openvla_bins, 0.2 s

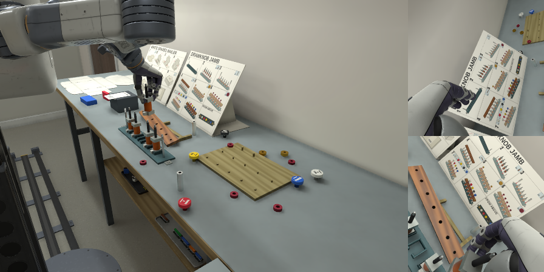R -194 -130 999, 1 91 42, 51 -37 78, 25, tips 15 26 124, 24 66 126, 6 66 125, -10 43 56, -22 42 51. L -298 -524 1321, 0 91 42, -97 -10 21, 96, tips 15 12 123, 21 -106 124, 4 -106 125, -13 -107 122, -28 -104 102. Base. Camera 509, -1 -91 -42

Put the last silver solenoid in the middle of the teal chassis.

114 120 150 128 155 140 26 128 128 128 128 128 128 128 128 128 128 128 128 128 128 128 128 128 128 128 128 128 255 128 128 128 128 128 128 128 128 128 128 128 128 128 128 128 128 128 128
